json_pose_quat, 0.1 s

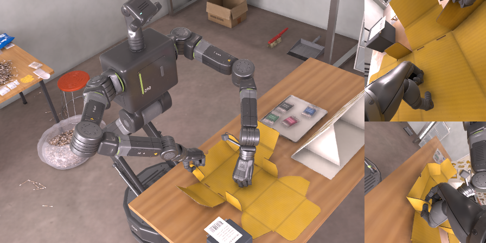R 407 -107 67, 19 0 -98, 1 100 0, 0, tips 18 42 106, 19 56 108, 6 45 63, -10 43 56, -22 42 51. L 545 15 -8, -6 26 -96, -27 93 26, 11, tips 16 -16 107, 21 -42 63, 7 -43 74, -10 -40 66, -21 -39 60. Base. Camera 1311 -856 1381, -59 46 -66, 69 71 -11
{"right": {"position": [0.407, -0.107, 0.067], "rotation": [0.095, 0.005, 0.996, 0.000], "gripper": 0.000, "thumb": [0.018, 0.042, 0.106], "index": [0.019, 0.056, 0.108], "middle": [0.006, 0.045, 0.063], "ring": [-0.010, 0.043, 0.056], "little": [-0.022, 0.042, 0.051]}, "left": {"position": [0.545, 0.015, -0.008], "rotation": [0.012, 0.139, -0.981, -0.132], "gripper": 0.011, "thumb": [0.016, -0.016, 0.107], "index": [0.021, -0.042, 0.063], "middle": [0.007, -0.043, 0.074], "ring": [-0.010, -0.040, 0.066], "little": [-0.021, -0.039, 0.060]}, "base": [0.000, 0.000, 0.000]}

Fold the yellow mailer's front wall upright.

{"right": {"position": [0.418, -0.108, 0.064], "rotation": [0.012, 0.005, 1.000, -0.001], "thumb": [0.021, 0.062, 0.091], "index": [0.023, 0.036, 0.094], "middle": [0.006, 0.044, 0.063], "little": [-0.021, 0.042, 0.051]}, "left": {"position": [0.541, 0.017, -0.025], "rotation": [0.017, 0.135, -0.982, -0.129], "thumb": [0.016, -0.017, 0.107], "index": [0.021, -0.041, 0.064], "middle": [0.006, -0.043, 0.075], "ring": [-0.011, -0.040, 0.066], "little": [-0.021, -0.039, 0.059]}}
